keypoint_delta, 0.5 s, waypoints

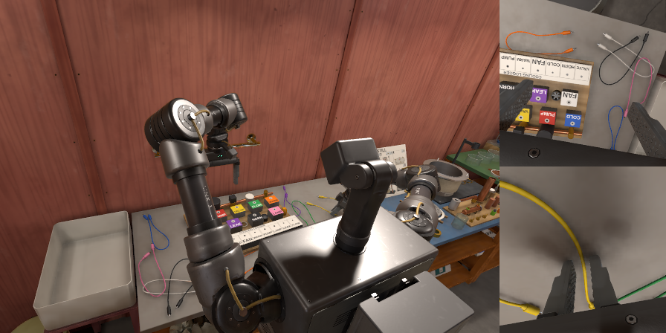R 498 907 1116, -37 91 18, -45 0 -89, 18. L -66 536 777, 6 99 -13, -92 0 -39, 110. Camera 922, 4 51 86, 100 -7 0

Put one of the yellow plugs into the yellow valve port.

R500500500493500484509501516 L500500499
